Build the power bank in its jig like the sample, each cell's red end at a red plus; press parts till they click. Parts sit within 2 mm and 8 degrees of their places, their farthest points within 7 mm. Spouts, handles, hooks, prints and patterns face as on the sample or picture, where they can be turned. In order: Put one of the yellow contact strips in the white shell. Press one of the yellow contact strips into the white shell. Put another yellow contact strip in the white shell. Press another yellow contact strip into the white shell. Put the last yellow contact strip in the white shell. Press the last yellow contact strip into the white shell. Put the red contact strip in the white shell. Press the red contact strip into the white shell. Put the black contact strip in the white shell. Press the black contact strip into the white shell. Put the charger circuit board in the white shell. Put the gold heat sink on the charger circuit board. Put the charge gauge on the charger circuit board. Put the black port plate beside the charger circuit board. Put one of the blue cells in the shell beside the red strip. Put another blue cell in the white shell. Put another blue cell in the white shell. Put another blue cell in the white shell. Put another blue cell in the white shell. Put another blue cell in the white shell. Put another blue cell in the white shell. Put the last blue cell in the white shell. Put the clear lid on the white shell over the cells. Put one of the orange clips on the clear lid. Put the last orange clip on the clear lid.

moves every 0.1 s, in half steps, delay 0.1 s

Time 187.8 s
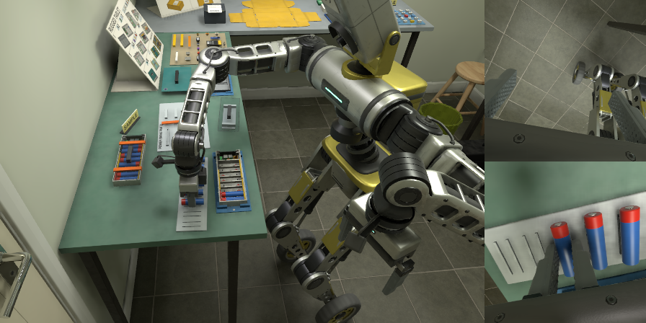C543 R469697419500600500494500600017e482625488 L559644339500600500454500589110e623621334

R502458502500510500500
R506448503498524498500
R511456505496548498500
R517474508494570497500
R517488508494580497500e497482522
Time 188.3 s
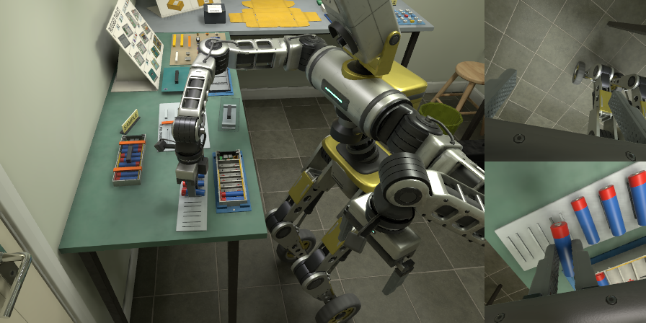C543 R471686420501600497529503596017e481619493 L559644339500600500454500589110e623621334

R519494506495582495500
R519498508495582493500
R519500508495582493500
R517500508495582493500
R519500508495582491500
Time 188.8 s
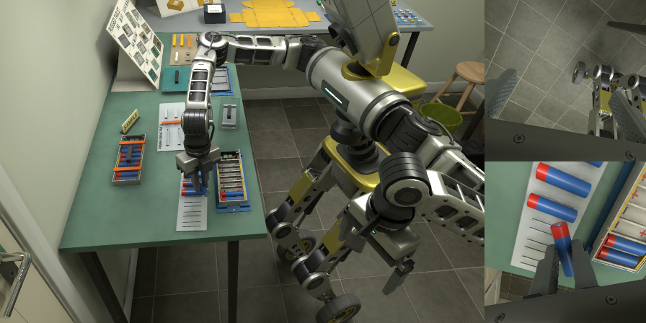C543 R476685422501600491584504554017e481617497 L559644339500600500454500589110e623621334

R519500510493582489500
R519500508493580489500
R519502508495580487500
R521502509495582487500e500492518
R521502511496582485500e500490518
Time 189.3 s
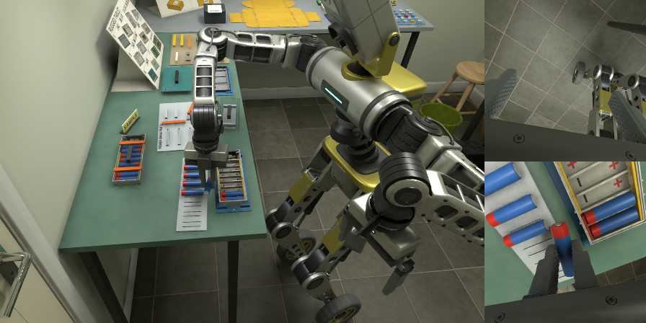C543 R481686425502599484596494473017e480616504 L559644339500600500454500589110e623621334

R523502511496582485500e500494518
R525504513496580483500e501494524
R529504513496580483500
R532506516496580481500
R536510518496578481500
